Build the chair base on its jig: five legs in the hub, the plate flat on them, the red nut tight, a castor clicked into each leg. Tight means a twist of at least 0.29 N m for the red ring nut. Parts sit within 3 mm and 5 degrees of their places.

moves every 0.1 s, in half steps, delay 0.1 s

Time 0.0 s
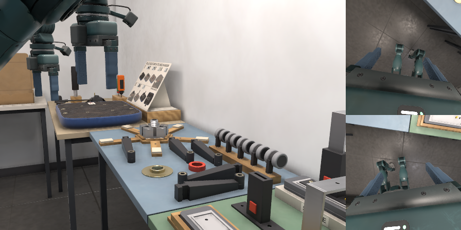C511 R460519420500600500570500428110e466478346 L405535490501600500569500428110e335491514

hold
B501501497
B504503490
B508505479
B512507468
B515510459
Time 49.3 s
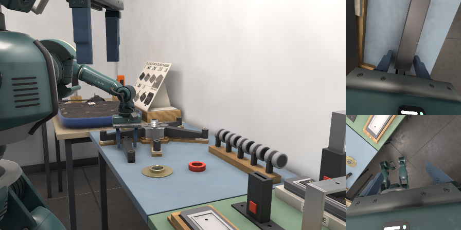C511 R474505376500600500487500401110e420464326 L456596556499600500403499476054e389510569

L500500498500500500460
L500500498500500500460
L500500500500500500460
L500500500500500500460
L500500500500500500490
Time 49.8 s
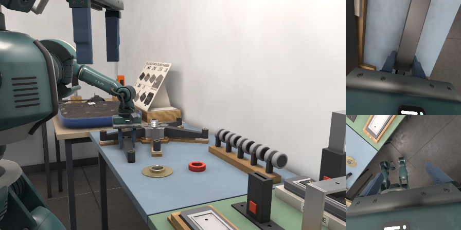C511 R474505376500600500487500401110e420464326 L456596556499600500403499476037e389510569

L500500500500500500490
L500496500500500500490
L500472500
L500446500
L500436500
L500442500
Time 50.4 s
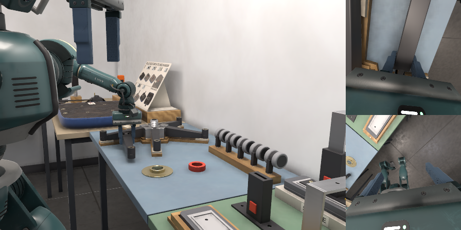C511 R474505376500600500487500401110e420464326 L456588556499600500403500476036e385509568

L500464500
hold
hold
L500500500
L500494500500502500500
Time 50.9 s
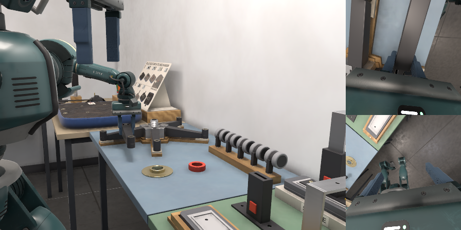C511 R474505376500600500487500401110e420464326 L456582556499600500403499476036e384508567

L501466504500506500500e491506497
L501438508500512498500e483506493
L502438516498524498500e487502494
L505454521498534500500e496502499
L508470525500536500500e502500502
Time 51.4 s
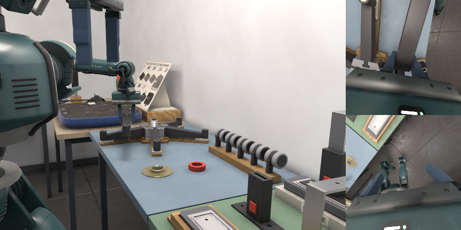C511 R474505376500600500487500401110e419465326 L456570559500600500400500493036e382509566

L506482525500536500500e504500501
L506490525500536500500e509502503
L506496525500538502500
L508498525500538500500
L508500525500536500500
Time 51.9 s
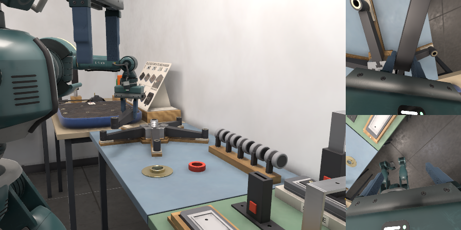C511 R474505376500600500487500401110e420463325 L458567566500600500404500528036e383509567

L506498525500536500500
L506498525498538500500
L506498525498538500500e509504503
L506500525500536500500e509506503
L506500525500536500500e507508503
